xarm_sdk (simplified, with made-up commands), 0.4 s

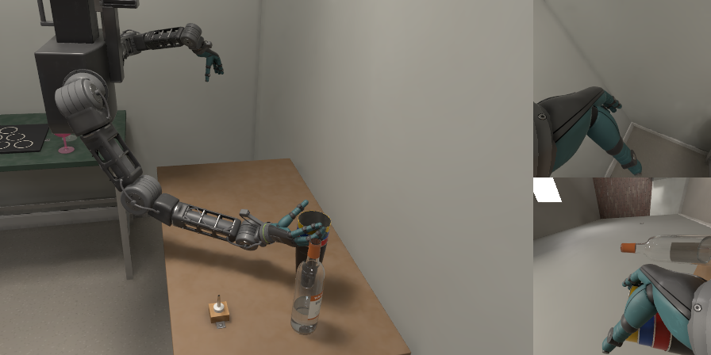R 682 -523 250, 79 10 60, 13 -99 -2, 96, tips 15 -12 123, 21 104 125, 4 106 125, -12 108 121. L 439 450 335, 13 -4 -99, -55 -84 -4, 96, tips 15 12 123, 21 -106 124, 4 -106 125, -13 -107 122. Base. Camera 387 -1527 956, 14 86 -50, 99 -13 6
right.set_servo_cartesian([681.7, -522.6, 250.2, -1.5, -52.8, -171.1])
right.set_gripper_position(850)
right.move_thumb(15.4, -12.2, 123.0)
right.move_index(21.2, 104.2, 124.7)
right.move_middle(4.2, 106.4, 125.5)
right.move_ring(-12.2, 108.1, 121.4)
left.set_servo_cartesian([439.3, 450.3, 335.3, -177.9, -7.8, -33.4])
left.set_gripper_position(850)
left.move_thumb(15.0, 12.0, 123.1)
left.move_index(21.1, -105.6, 124.2)
left.move_middle(4.0, -106.2, 125.3)
left.move_ring(-12.6, -106.9, 121.5)
base.move(0.0, 0.0, 0.0)

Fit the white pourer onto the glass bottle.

right.set_servo_cartesian([609.8, -532.5, 263.8, -1.6, -52.8, -171.1])
right.move_thumb(15.2, -13.0, 123.0)
right.move_index(21.3, 106.2, 124.5)
right.move_middle(4.2, 106.5, 125.5)
right.move_ring(-12.2, 107.1, 121.4)
left.set_servo_cartesian([438.7, 450.5, 335.1, -178.0, -7.7, -33.4])
base.move(-0.1, 0.1, 0.0)
